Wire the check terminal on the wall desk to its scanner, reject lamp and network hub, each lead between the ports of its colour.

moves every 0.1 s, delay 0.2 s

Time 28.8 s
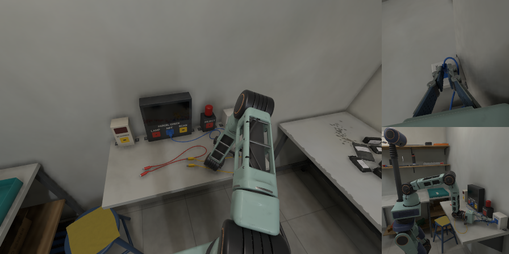C543 R559656421550501587499600499012e545570348

R498500506500499500500
R498500506
R498500505
R499500505
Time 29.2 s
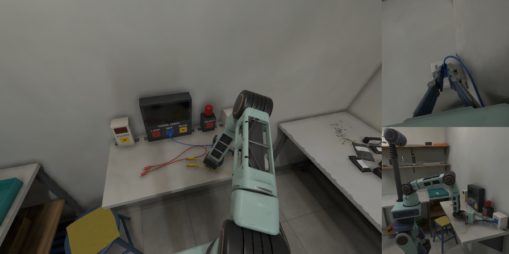C543 R559656423550501586499600499012e545571348

hold
hold
R498500507499498500500
R497500510
R497500512
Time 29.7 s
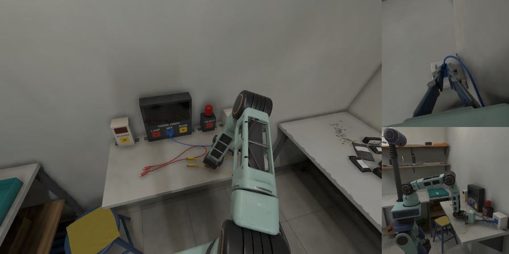C543 R559656424550502587499600499012e544571349

R496500513500498500500
R496500513
R496500515
R496500515
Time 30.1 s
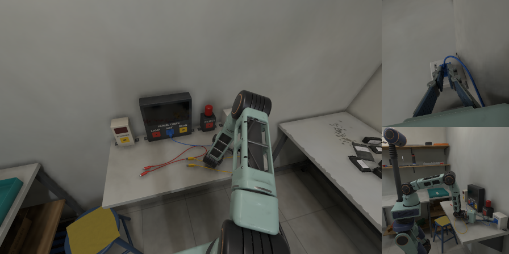C542 R558656426550502586499600498012e544571349

hold
hold
R498500507500498500500
R500500500500499500500e504499499
R500500499
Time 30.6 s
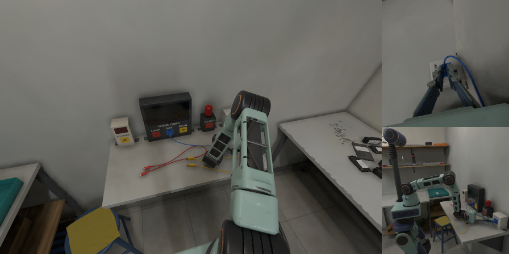C543 R558656425551502586499600498012e543571349

hold
hold
R499500499500499500512
hold
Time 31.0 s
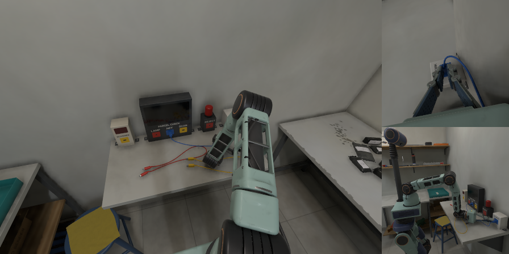C543 R559656425551502586499600498012e544571348

R500500499
hold
R500500499
R498500497
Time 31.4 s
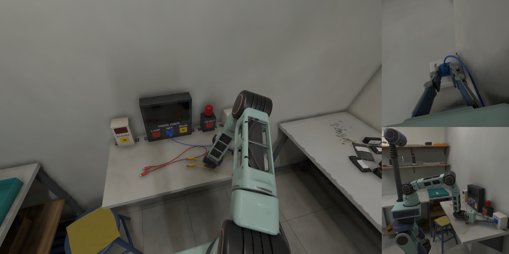C543 R558656424550502587499600498024e544571348

R496499493
R494498488
R492493485
R492486484
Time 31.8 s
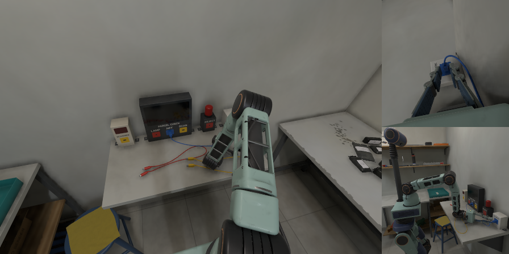C543 R557656421550502587499600498024e544570348

R493479485499500501500
R493474485498499501500e503471490
R492476486495497503500
R491483487492495505500
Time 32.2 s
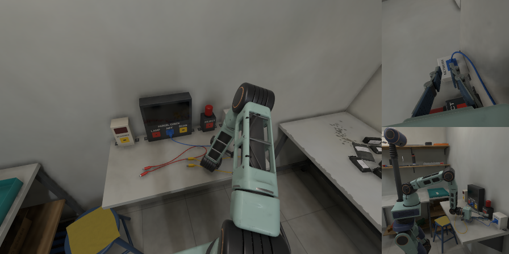C543 R553647414549504587498600496024e544560345

R487488488489493506500
R486493488487492507500
R485494488487492508500
R485495487486492508500
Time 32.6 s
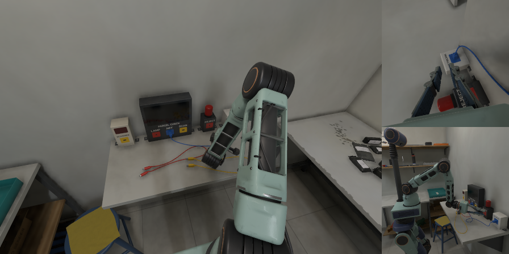C543 R548642409539522589491598480024e546542336

R484496487486491508500e506462465
R485496487486491508500e505465464
R484497487486491508500e502468464
R484498487486491508500e500473467
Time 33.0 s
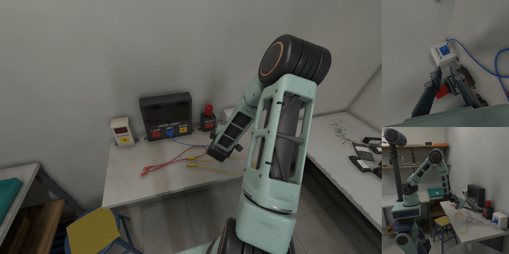C543 R541639403524544586483589459024e547526321

R484500486485491508500e500477469
R484501487485491508500
R484501487486491508500
R484501487486491508500
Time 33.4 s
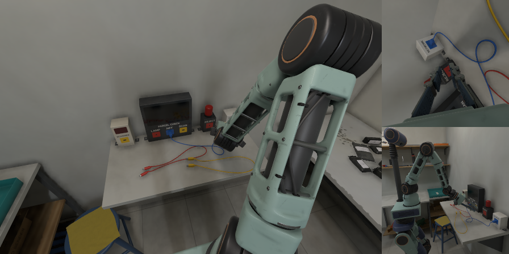C543 R534639397507564577480576438024e547516308

R485501486485491508500
R484501486485491508500
R484501486486491509500
R485502486486491509500
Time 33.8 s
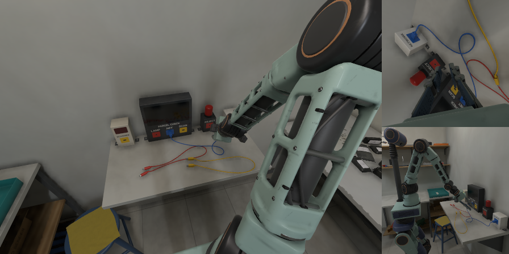C543 R527639391489579561482558421024e549512300

R485504486486491508500
R483507487486491508500
R484510487486491508500
R485512486486491508500
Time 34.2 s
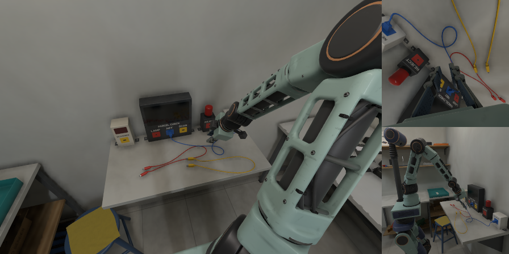C543 R521641385472587540487538409024e557514300

R484512486486492508500
R484512486486492508500
R485512487487492508500e510520521
R487512487487492508500
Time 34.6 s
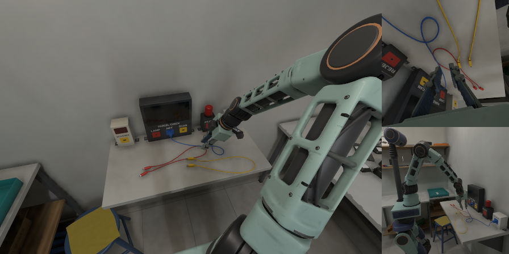C543 R514646379458589517496517401024e564522307

R488509490490493506500
R493506494493496503500
R496503496496498502500
hold
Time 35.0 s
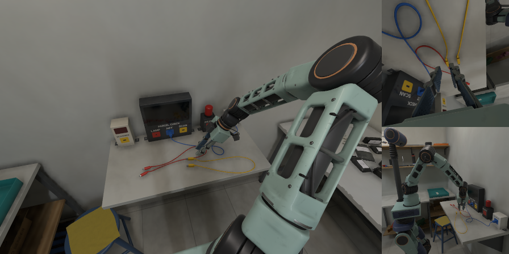C543 R509650374449586498505501400024e566529314

hold
R500500500
hold
R499503500500500500497
R496507500
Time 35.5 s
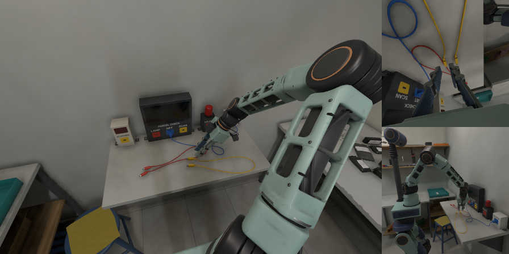C543 R509650374448586497506500400024e567530315

R493512501
R491517501
R490517500
R491515500
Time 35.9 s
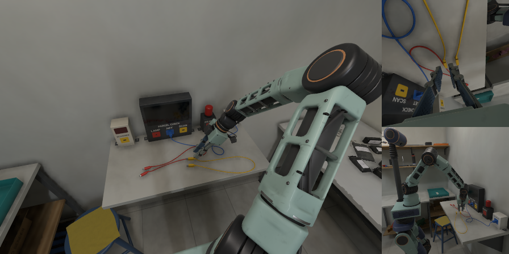C543 R506655374448585497506500400021e567533319

R493511500
R495508500
R498505499
R499502499
